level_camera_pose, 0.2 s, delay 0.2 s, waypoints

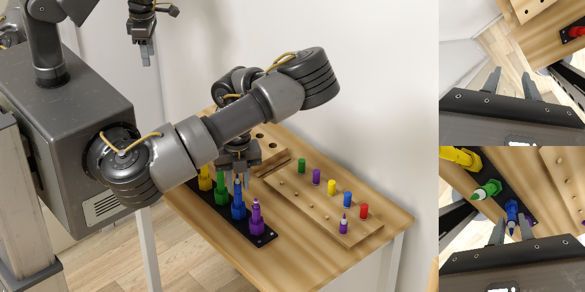R -11 1205 1312, 0 100 0, 98 0 18, 28. L -248 1085 1720, 1 100 0, -11 0 -99, 45. Base. Camera 1316, -3 64 77, 100 5 0
R497801578500600500598500518028 L438771680501600500489500401045 B500500500

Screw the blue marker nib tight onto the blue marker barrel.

R497801578500600500575500566028 L438771680500600500489500401045
